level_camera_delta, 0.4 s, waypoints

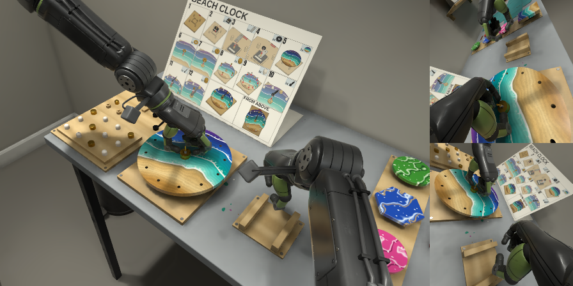R 140 492 390, 0 100 0, -13 0 99, 10, tips 17 29 106, 17 65 107, 6 43 74, -10 40 66, -22 39 60. L -36 531 531, 0 100 1, -99 0 13, 15, tips 18 -26 107, 17 -68 108, 6 -44 74, -10 -40 66, -22 -40 59. Base. Camera 571, 4 68 73, 100 -6 0

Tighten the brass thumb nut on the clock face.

R500500500t500499500i500500500m500499500r500500499l500500500 L498501500500465501499t500500500i500500500m500500500r500500499l500500500 B500500500
